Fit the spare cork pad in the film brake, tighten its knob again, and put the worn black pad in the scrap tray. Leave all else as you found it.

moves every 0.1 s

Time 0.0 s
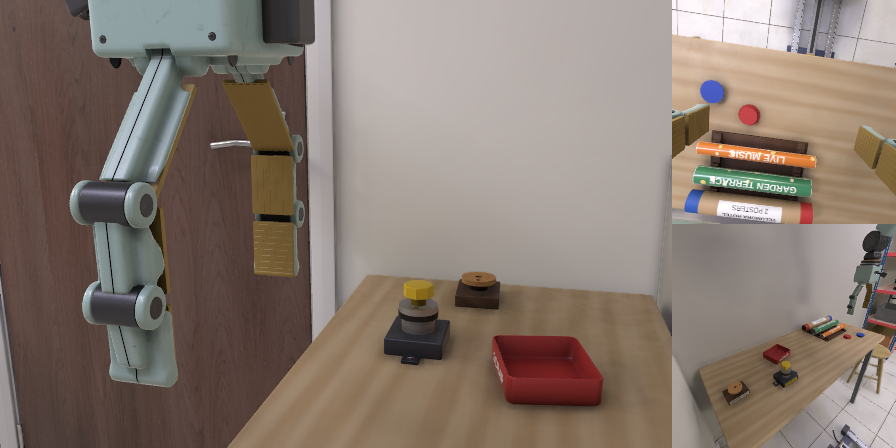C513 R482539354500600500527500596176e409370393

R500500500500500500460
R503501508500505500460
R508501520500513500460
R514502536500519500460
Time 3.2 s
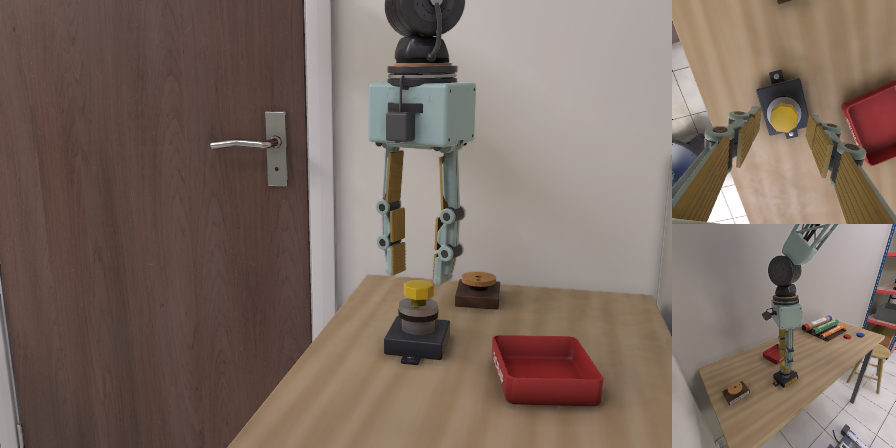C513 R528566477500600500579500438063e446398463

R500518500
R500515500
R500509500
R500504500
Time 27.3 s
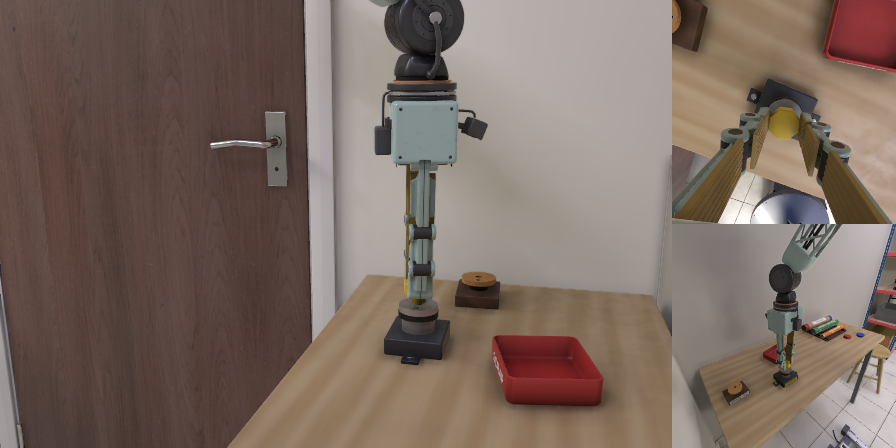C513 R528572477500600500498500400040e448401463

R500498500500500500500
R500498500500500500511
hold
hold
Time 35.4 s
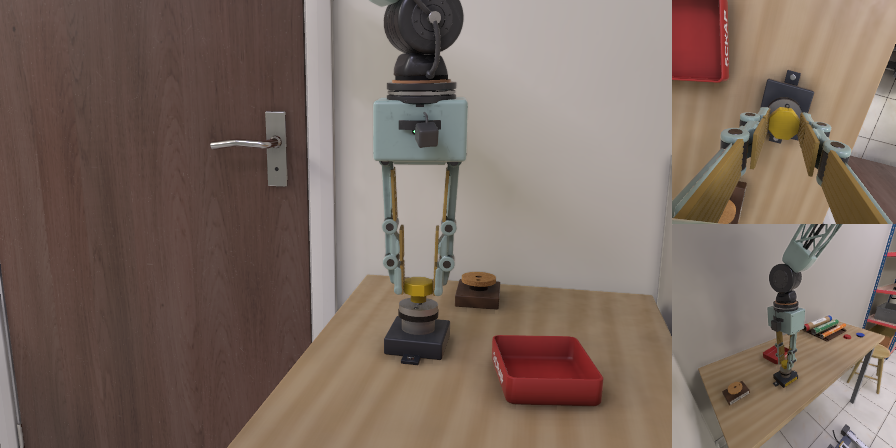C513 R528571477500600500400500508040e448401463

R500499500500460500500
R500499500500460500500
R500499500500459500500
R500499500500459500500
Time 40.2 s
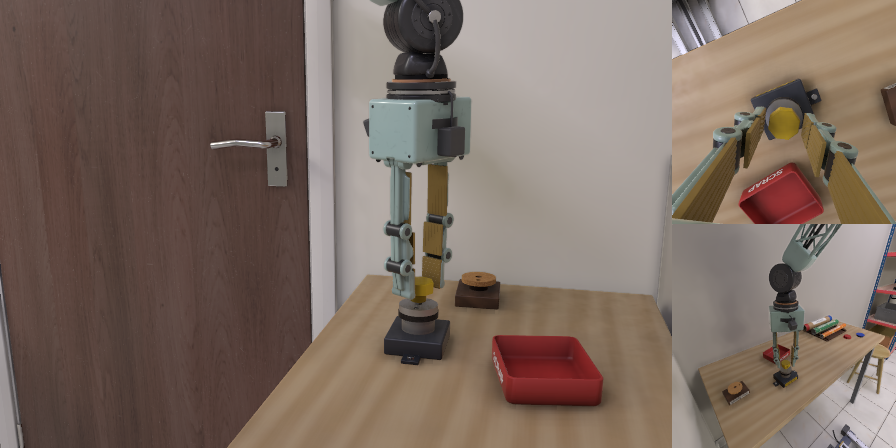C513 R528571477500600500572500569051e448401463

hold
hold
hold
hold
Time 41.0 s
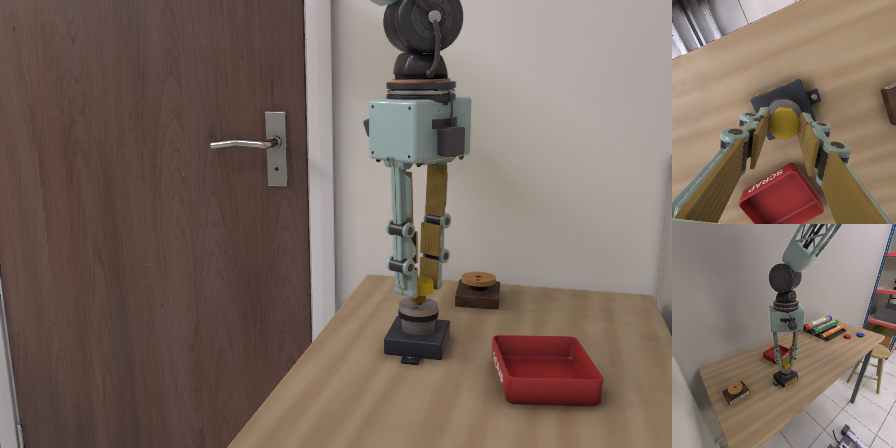C513 R528571477500600500570500571040e448401463

R500500500500465500500
R500500500500459500500
R500500500500459500500
R500500500500459500500
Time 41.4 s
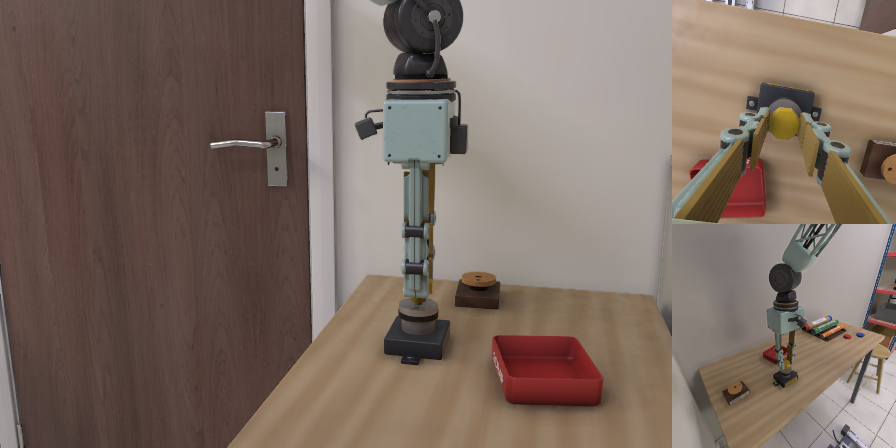C513 R528571477500600500524500597040e448401463

R500500500500458500500
R500500500500458500500
R500500500500459500500
R500500500500459500500
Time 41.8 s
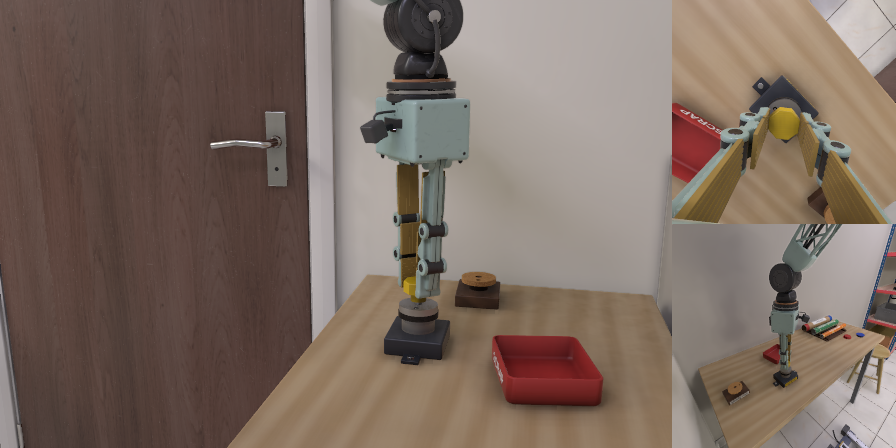C513 R528571477500600500456500590040e448401463

R500500500500458500500
R500500500500459500500
R500500500500459500500
R500500500500458500500
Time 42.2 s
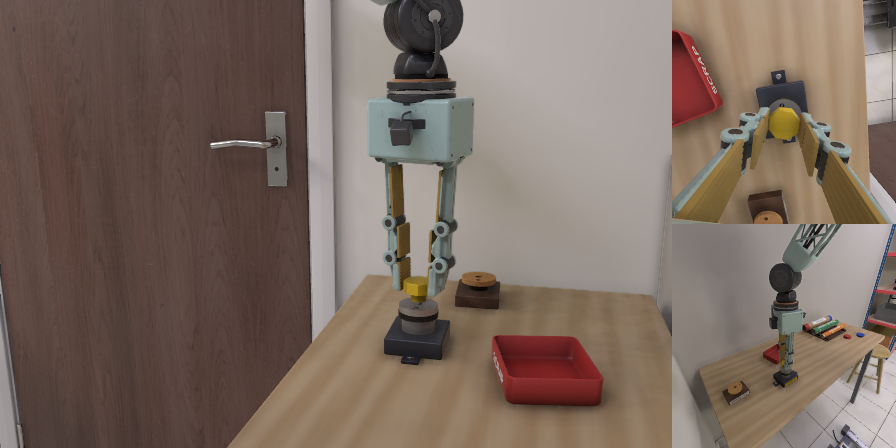C513 R528571477500600500412500548040e448401463

R500500500500458500500
R500500500500459500500
R500500500500459500500
R500500500500459500500
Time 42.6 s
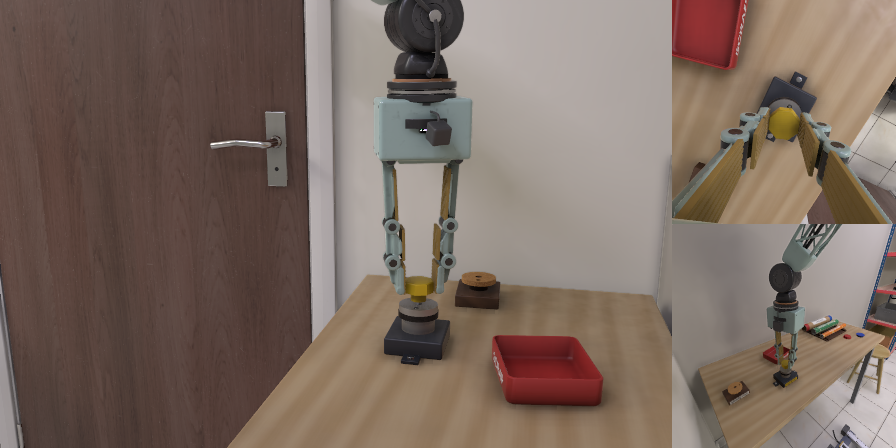C513 R528571477500600500401500488040e448401463

R500500500500458500500
R500499500500458500500
R500499500500458500500
R500499500500459500500
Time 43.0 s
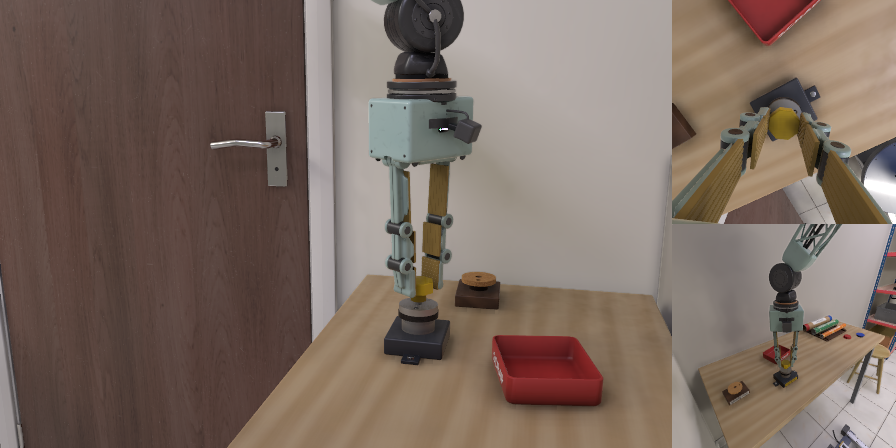C513 R528571477500600500427500432040e448401463

R500499500500459500500
R500498500500459500500
R500498500500459500500
R500500500500461500500
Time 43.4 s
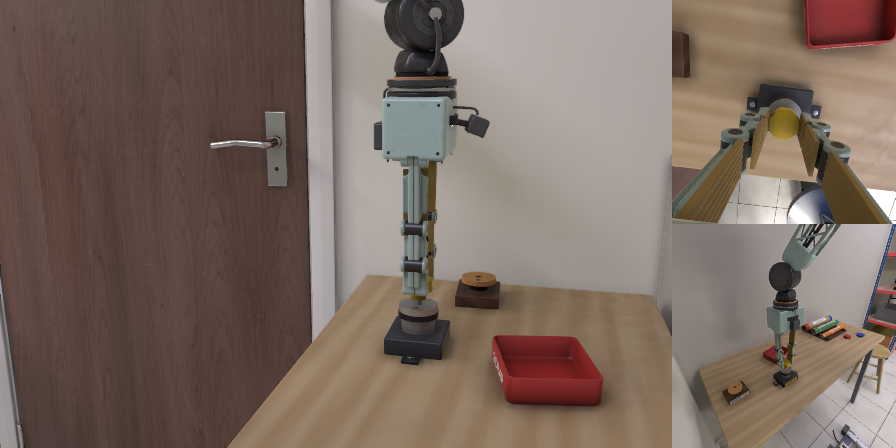C513 R528570477500600500479500402040e448400463

R500500500500476500500
R500500500500492500500
R500500500500499500500
hold
R500499500
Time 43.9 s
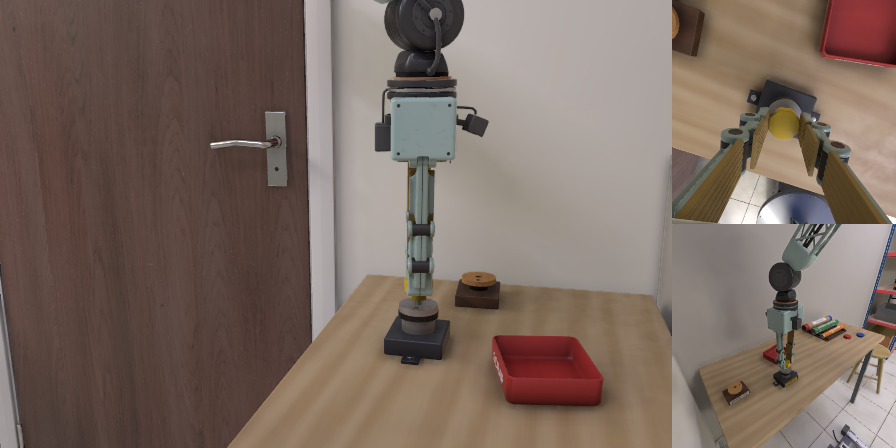C513 R528571477500600500493500400040e448400463

R500495500
R502490500
R517485503500503500500
R534485507500505500500
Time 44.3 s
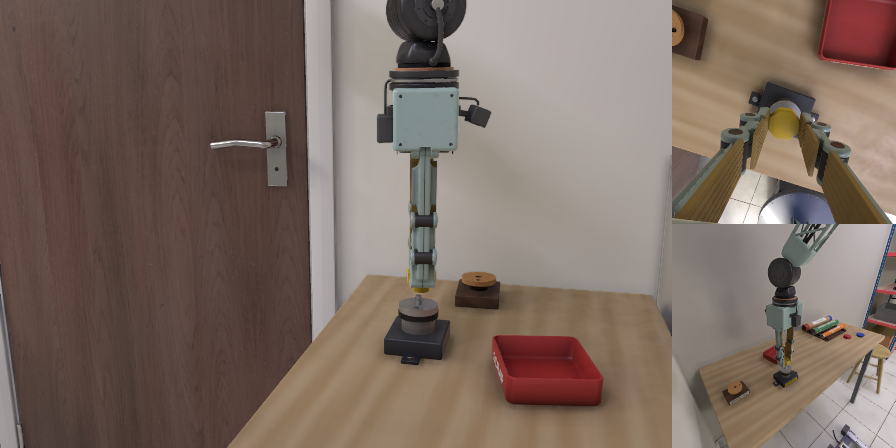C513 R530566478501600500491500400040e447399463

R550500511500506501500
R557518513500507500500
R552537511500507498500
R538546508500507497500
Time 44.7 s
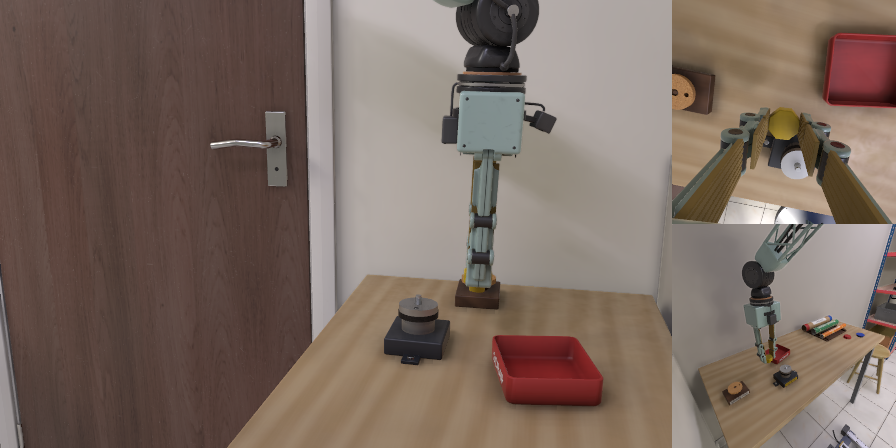C513 R551572482496600499482499402040e460419466

R521542505501507496500
R509530502501506496500
R502514500
R500504500500501498500
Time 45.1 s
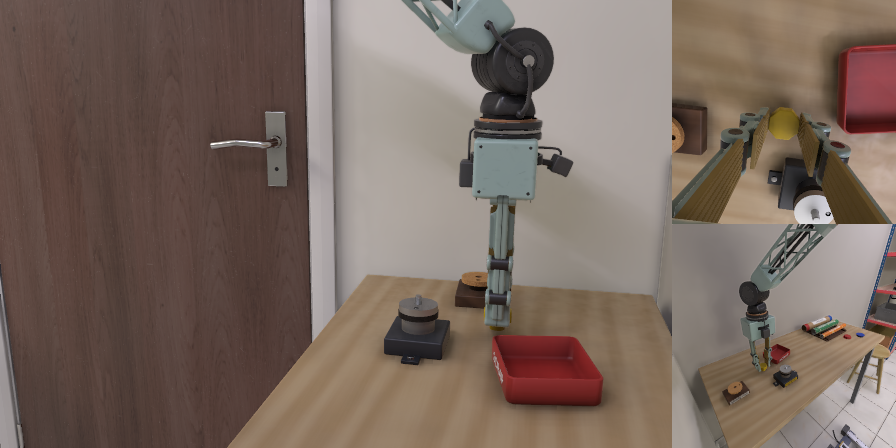C513 R557585484499600500474500403040e465429467

hold
hold
R501504500
R501508500
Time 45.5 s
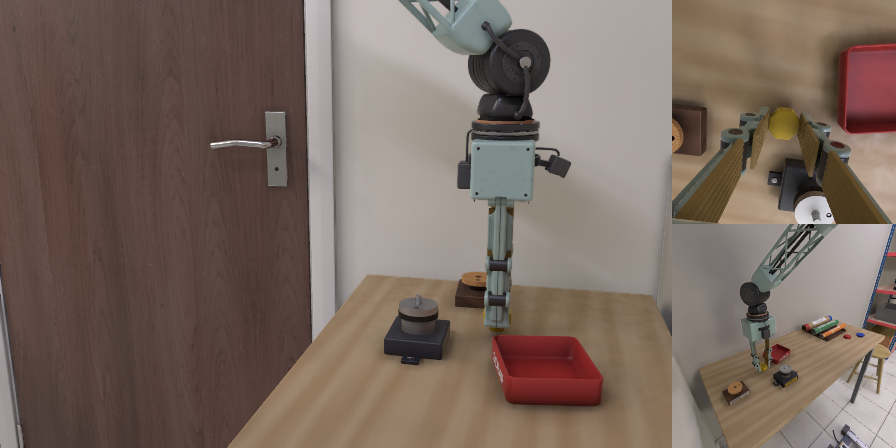C513 R557585484500600500474500403040e465430467

R500508500
R500506500500500500518
hold
R500502500
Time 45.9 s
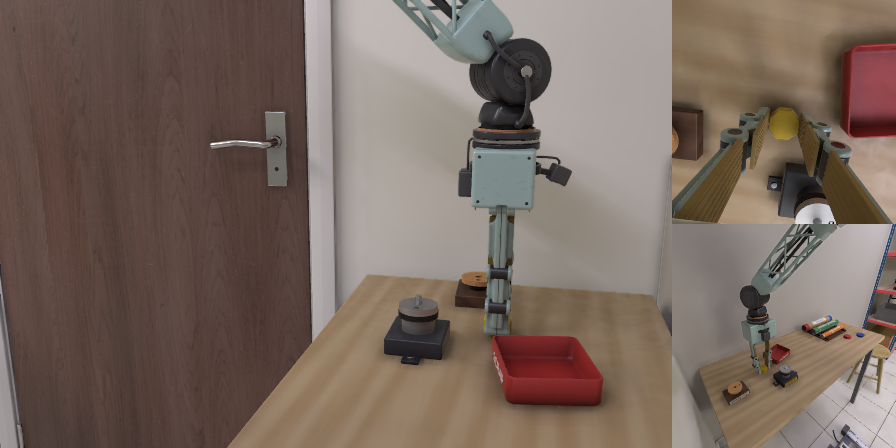C513 R557588484500600500474500403045e466431467

hold
hold
hold
hold
hold
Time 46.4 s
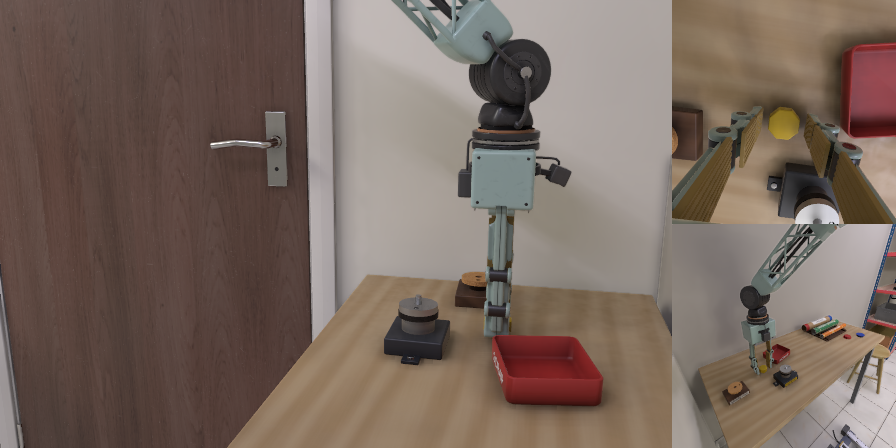C513 R557588484500600500474500403058e465431467

R500490500
R498479500500500500512
R491466498
R481460496
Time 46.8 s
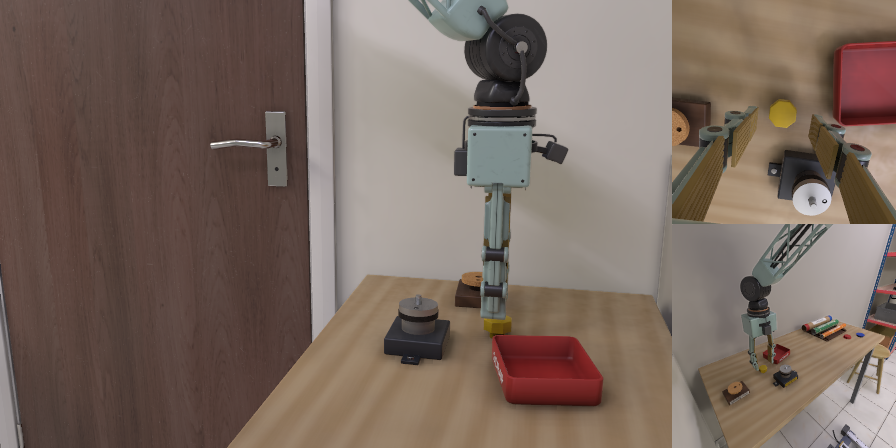C513 R555578483500600500474500403070e462425467

R465462493
R452471490
R447487488
R451498489
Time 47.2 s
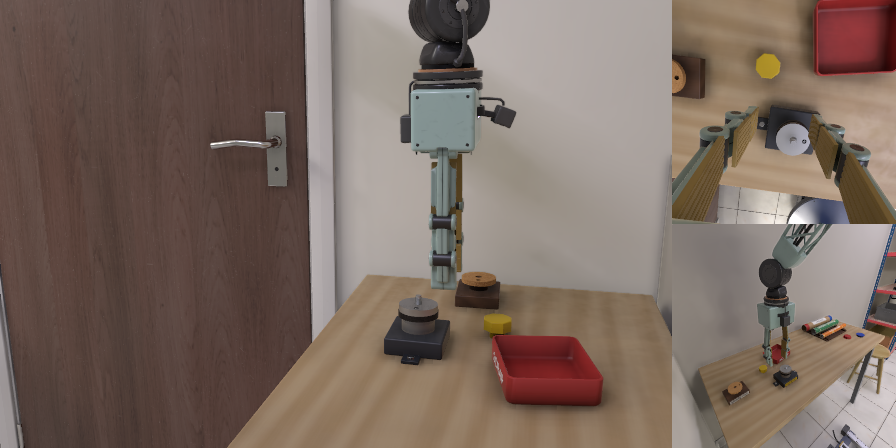C513 R535568479502600500474501403070e450404464

R466508493
R480511496
R492509498
R498504499
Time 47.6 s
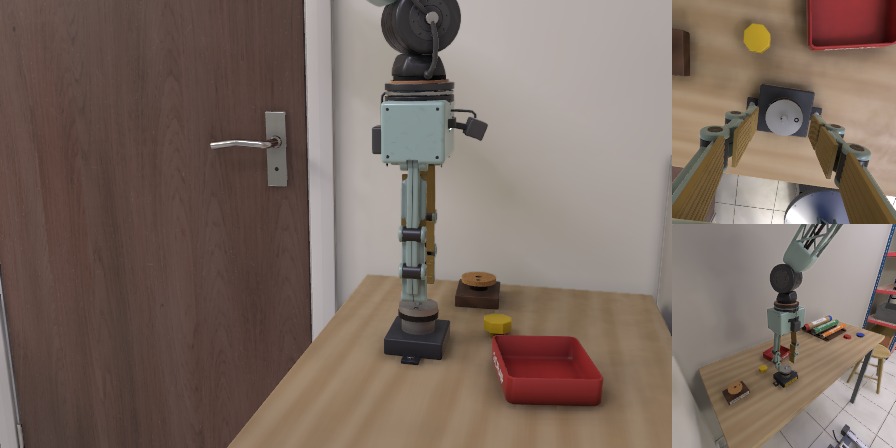C513 R528572477501600500474500403070e448400463

hold
hold
R500508500
R499514500
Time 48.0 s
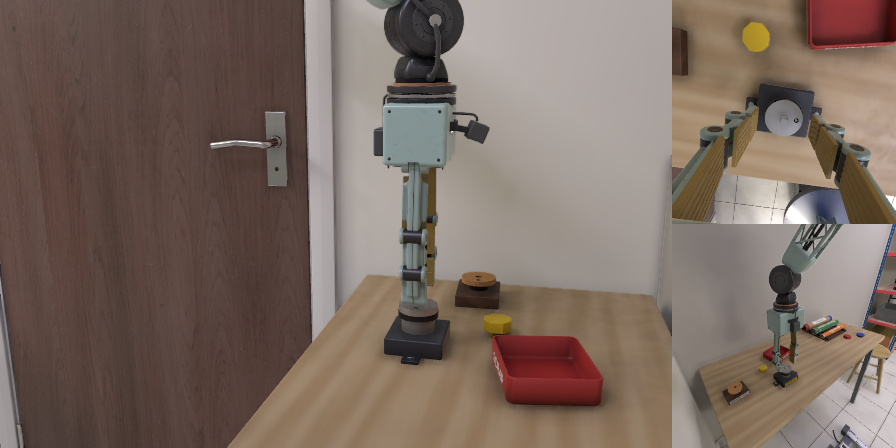C513 R528573477500600500474500403070e449402463

R500516500
R500510500
R500505500
hold
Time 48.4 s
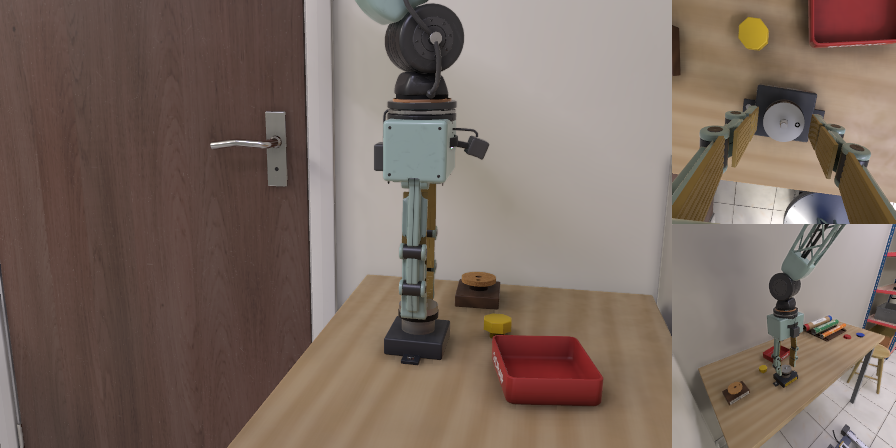C513 R528577477500600500474500403070e451405464

hold
R500500500500500500477
hold
hold
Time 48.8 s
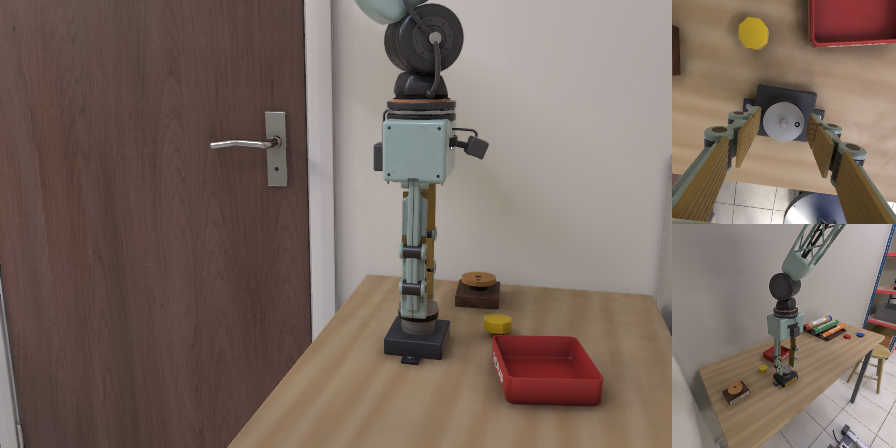C513 R528577477500600500474500403057e451404464

hold
hold
hold
R500500500500500500492
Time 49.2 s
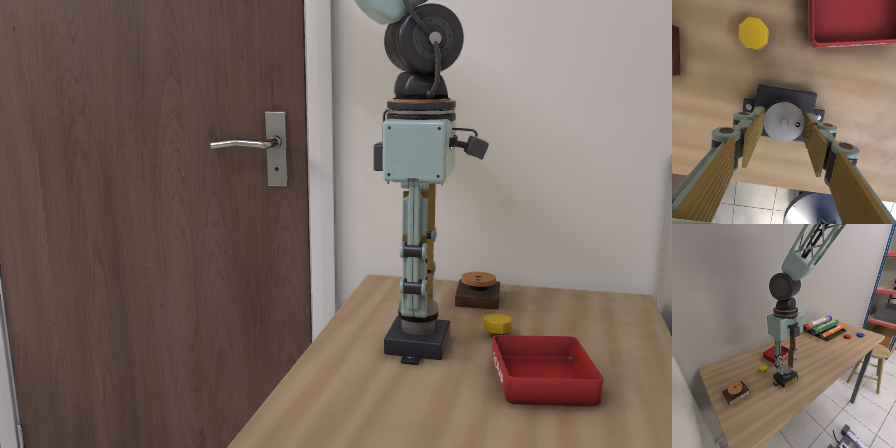C513 R528577477500600500474500403053e451405464

hold
hold
R500494500
R500488500
R500483500
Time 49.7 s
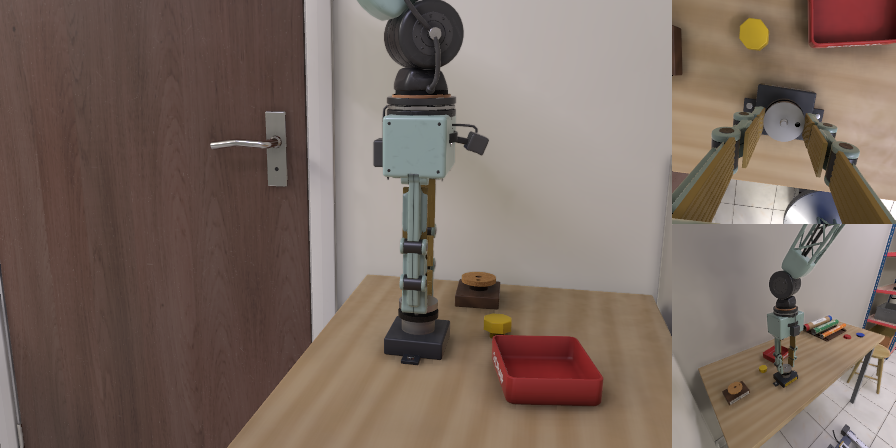C513 R528576477500600500474500403053e450403463

R499482498
R489481487
R477483473
R467497460
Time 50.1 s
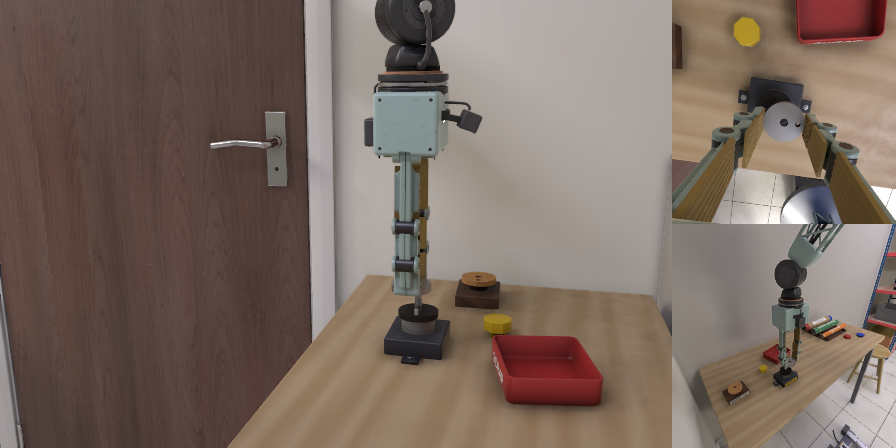C513 R523568471500600500474500403053e445396460

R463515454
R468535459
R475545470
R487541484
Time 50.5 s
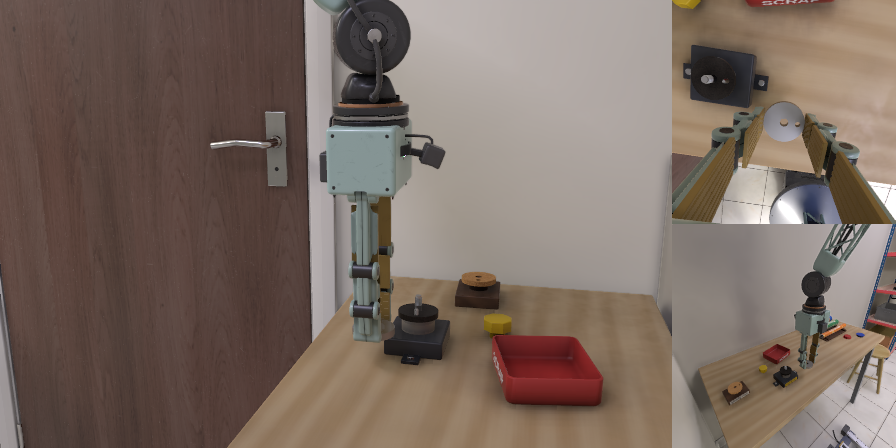C513 R511577456501600501474502403053e446396449

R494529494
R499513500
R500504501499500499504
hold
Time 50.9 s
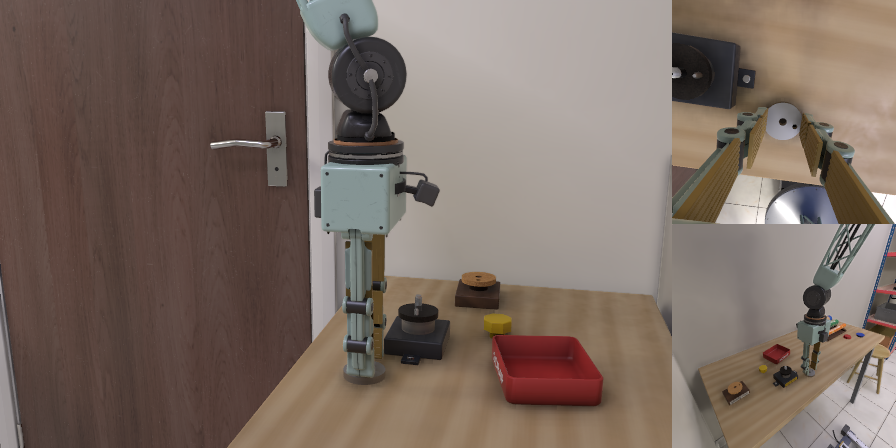C513 R508588453500600500474500403046e450401449

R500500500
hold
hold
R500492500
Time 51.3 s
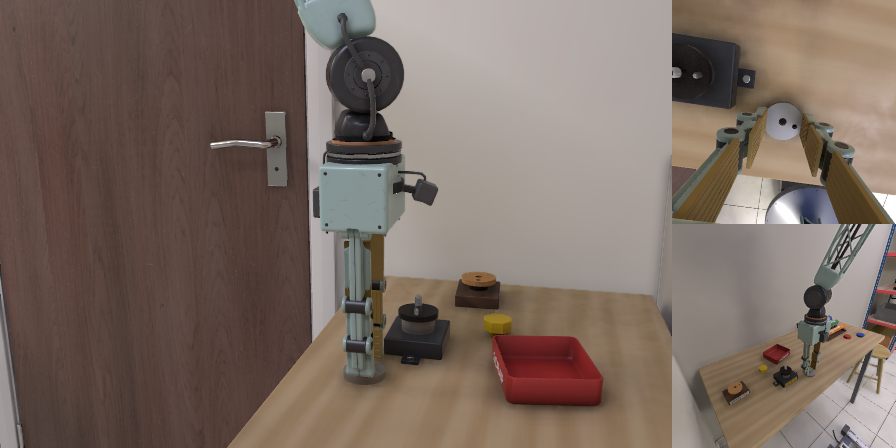C513 R508588453500600500474500403046e450401449

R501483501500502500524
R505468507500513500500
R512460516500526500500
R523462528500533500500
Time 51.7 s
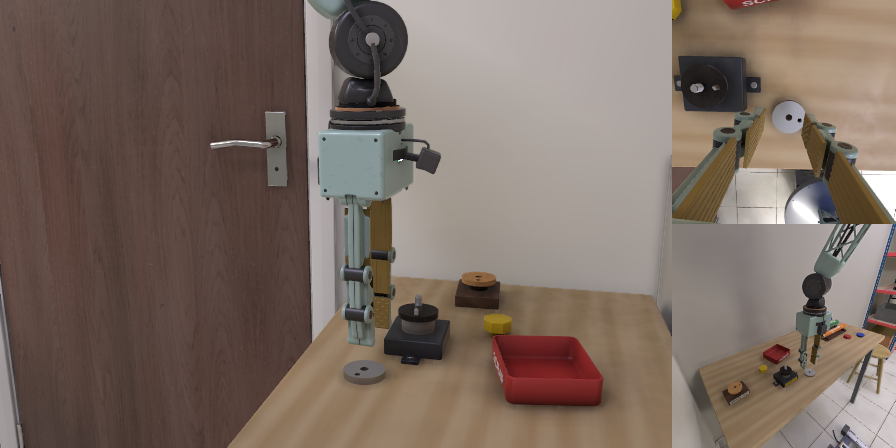C513 R511576456501600500456500410058e444393451

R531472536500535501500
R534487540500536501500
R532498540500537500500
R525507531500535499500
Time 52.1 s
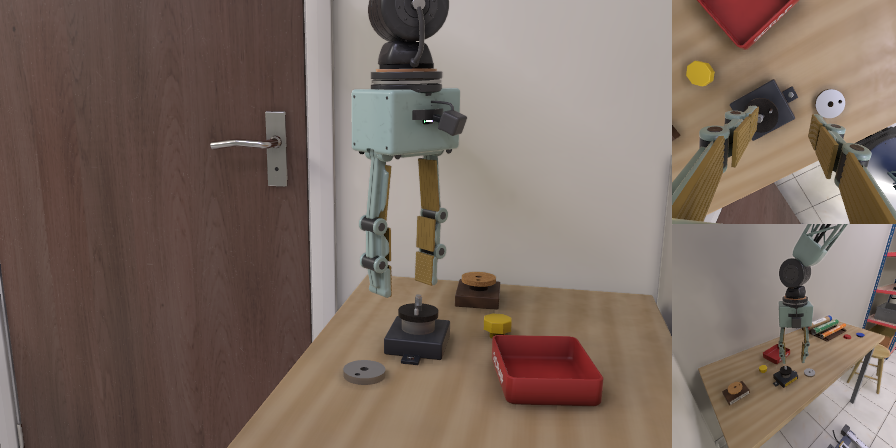C513 R524568472499600499416499445070e445397461

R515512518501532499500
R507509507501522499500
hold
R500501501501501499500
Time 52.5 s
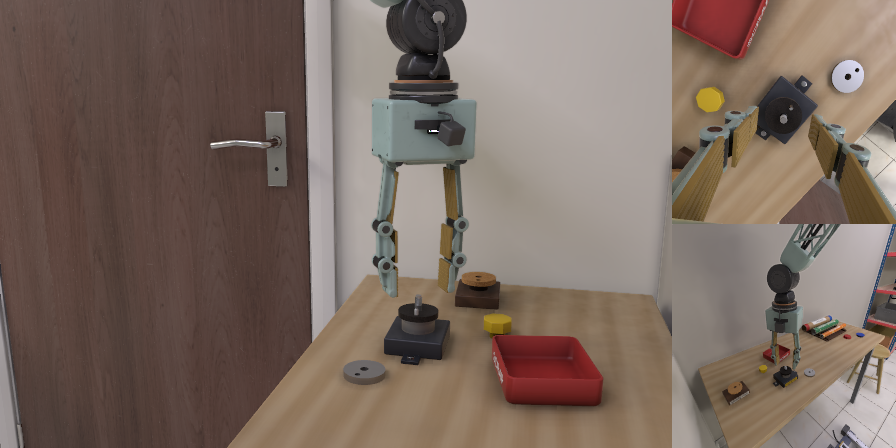C513 R528572477499600499403499475070e449401464

hold
R500501500
R500508500
R500517500
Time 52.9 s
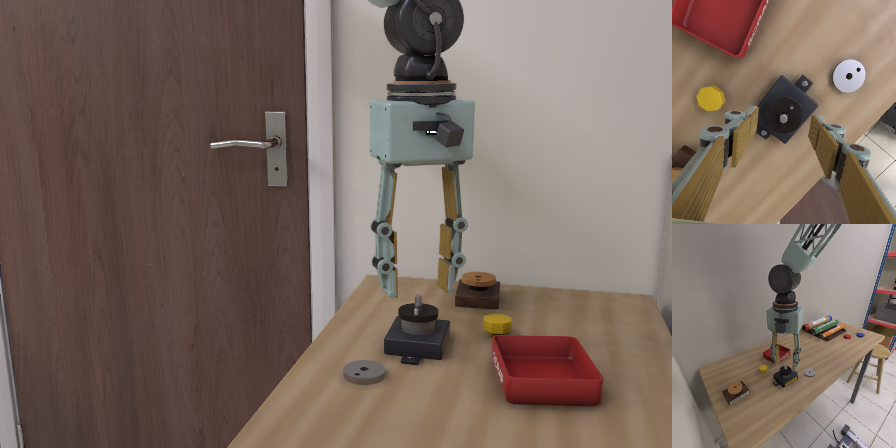C513 R528572477500600499403500474070e449402464

R500521500
R500516500
R500509500
hold
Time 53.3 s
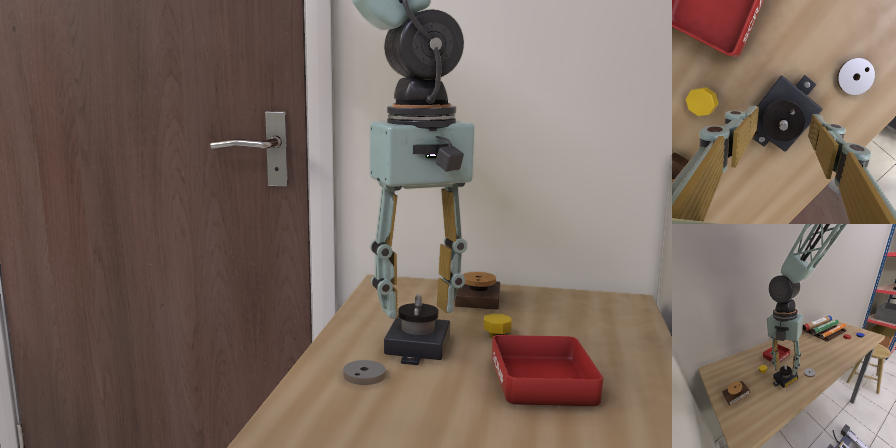C513 R528579477499600499403499474070e452406464

hold
R500499500500500499481
hold
R500500500500500500500
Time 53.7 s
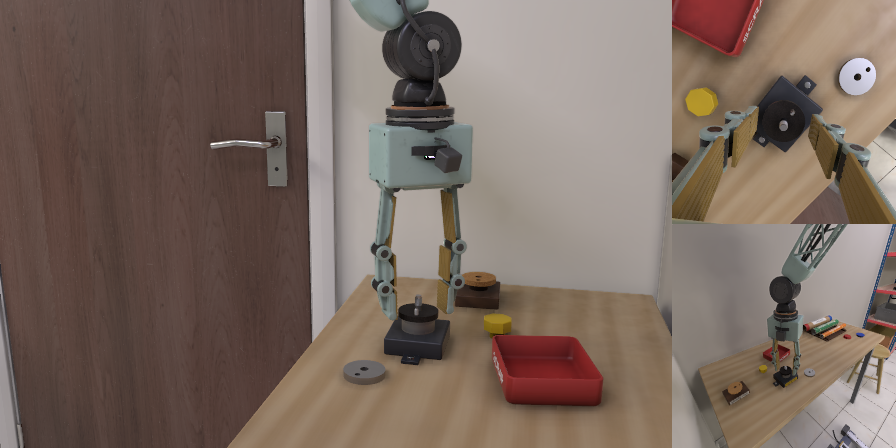C513 R528580477500600499403500474070e451406464

hold
hold
hold
hold
R500500500500500500496
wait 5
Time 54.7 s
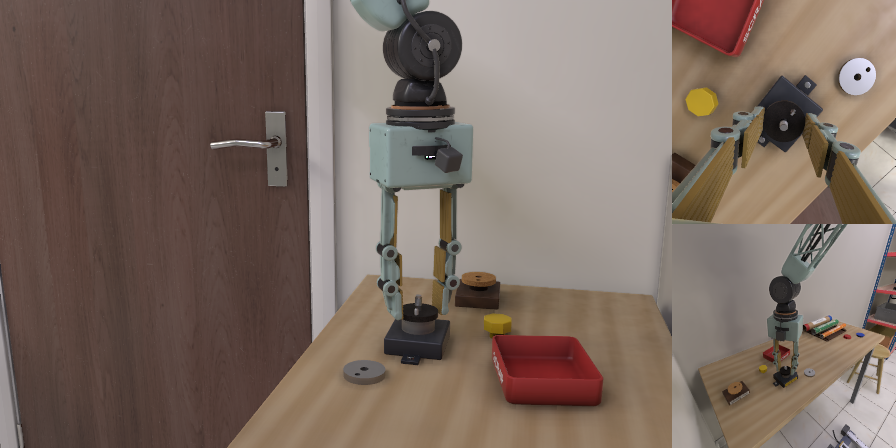C513 R528580477500600499403500474054e452406464

R500492500
R500483500
R500478500
R502480498500502501500
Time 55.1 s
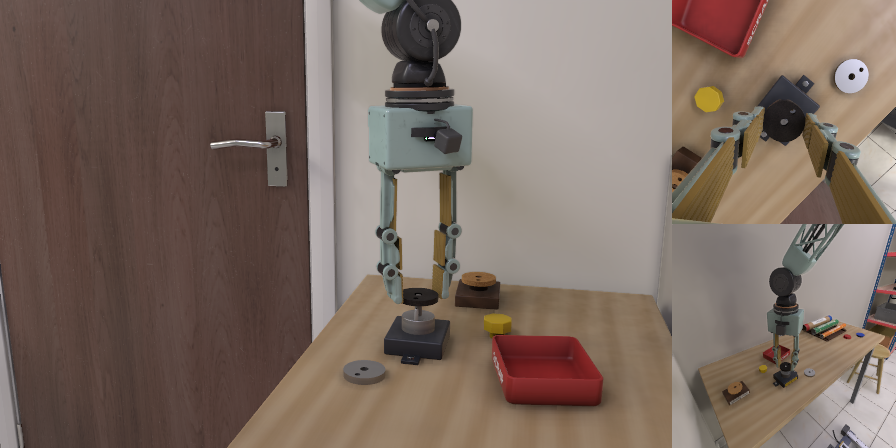C513 R528573477500600500403500475054e449402464

R510482492500513501500
R518484484500526500500
R525490478500533500500
R528495476500536500500
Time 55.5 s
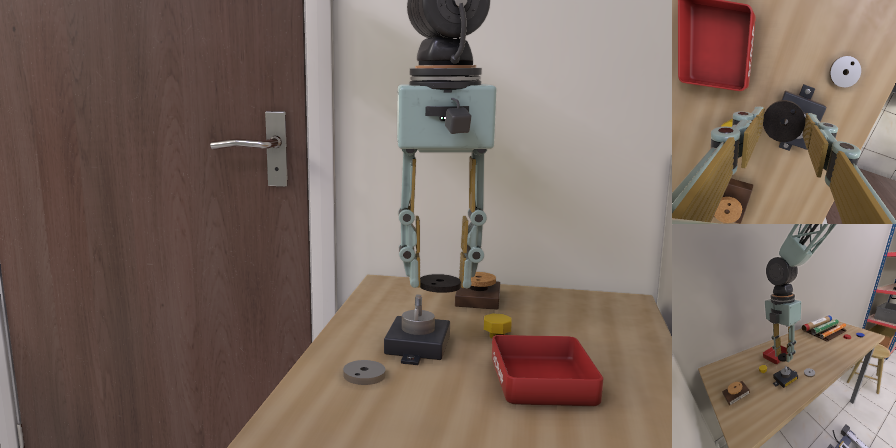C513 R536567470499600500401499513054e450402460

R530499475500537500500
R529501475500538499500
R529502475499539498500
R529503475499540498500
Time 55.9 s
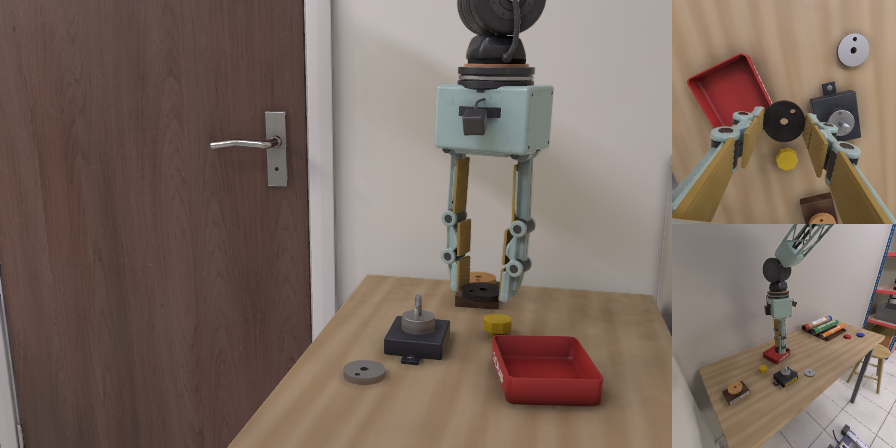C513 R547567461498600500420498560054e456410453

R529507476499539499500
R528512476499538499500
R526518479499537498500
R523522481499537498500
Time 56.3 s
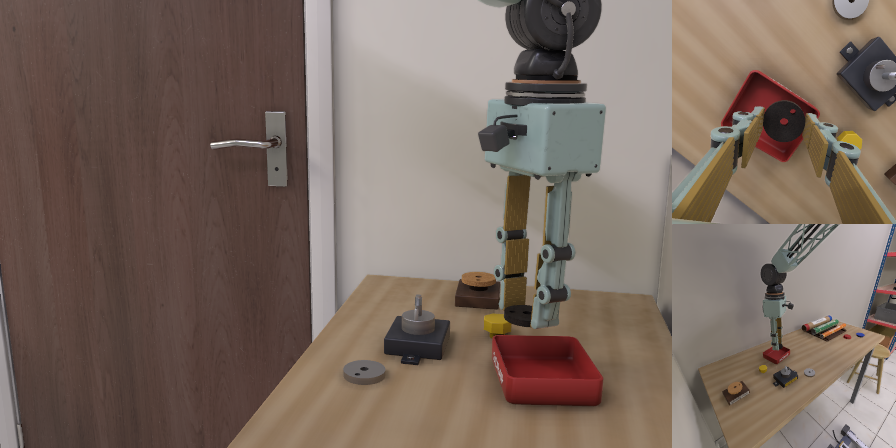C513 R559571451498600500465499594054e463421447

R516522487499535498500
R508520494500530498500
R502511499499518498500
hold
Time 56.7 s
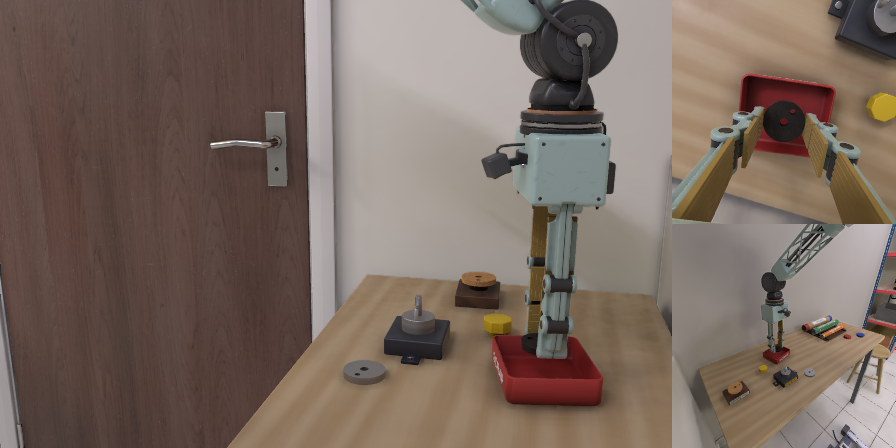C513 R564579447499600500507500600054e466428445

R500499501500501499500
R500500500
hold
R499501500
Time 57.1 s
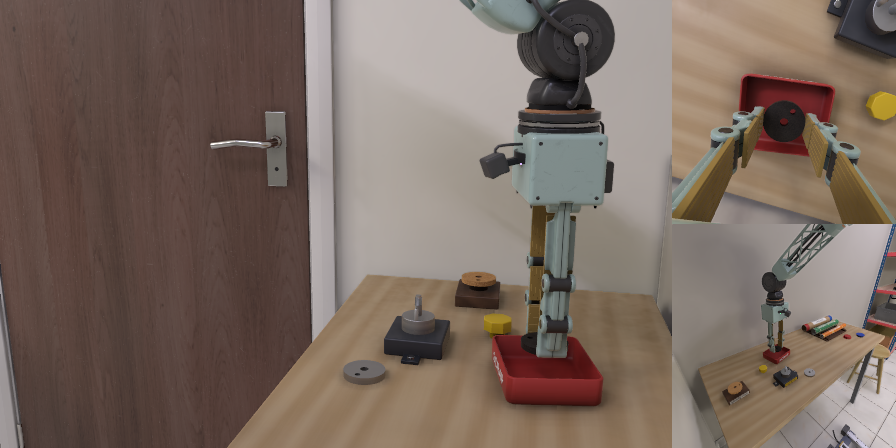C513 R563579447500600500508500600054e466428445

R500507500
R500513500
R501516500
R500514500
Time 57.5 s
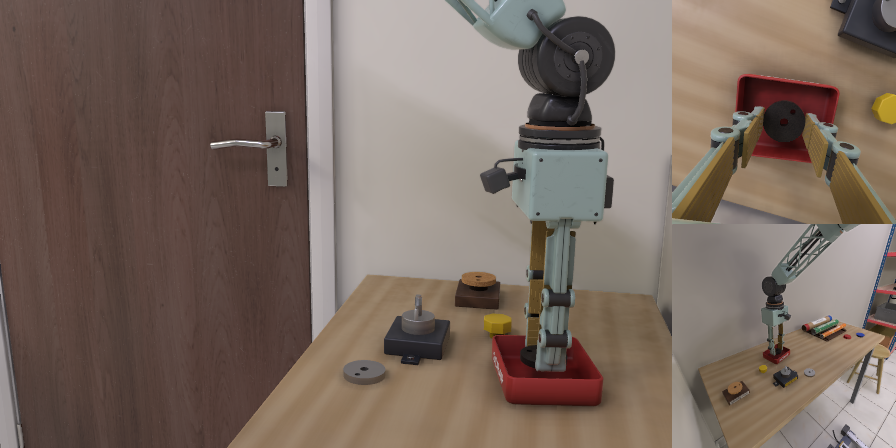C513 R564584447500600500508500600054e468431445

R500513500
R500512500
R500509500
R500507500500500500510
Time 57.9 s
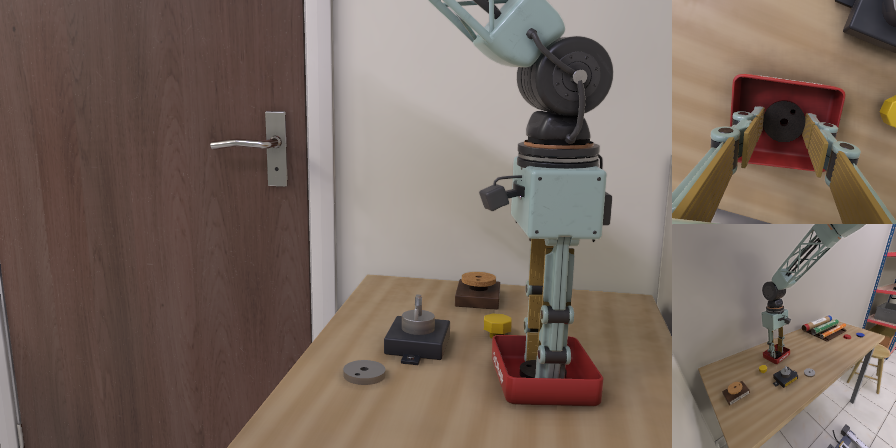C513 R564589447500600500508500600054e469434445

R500504500
hold
hold
hold
